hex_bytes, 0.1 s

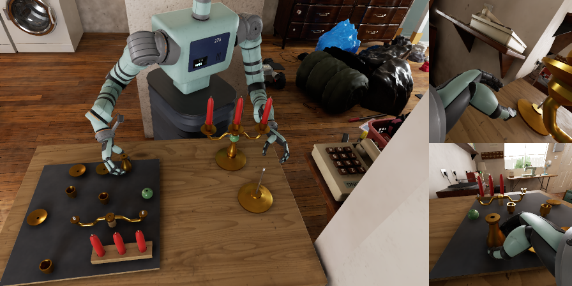R -258 760 619, 71 67 -21, -29 0 -96, 32, tips 12 16 104, 18 61 105, 3 60 105. L 268 723 670, -40 30 -87, -91 0 41, 52, tips 13 -7 105, 18 -72 105, 4 -72 105. Base. Camera 790, 5 71 71, 100 -7 0

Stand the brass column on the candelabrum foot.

800800800800800800C998008008008008008008008008008008008008008008005B0800800800800800800800800800800800800
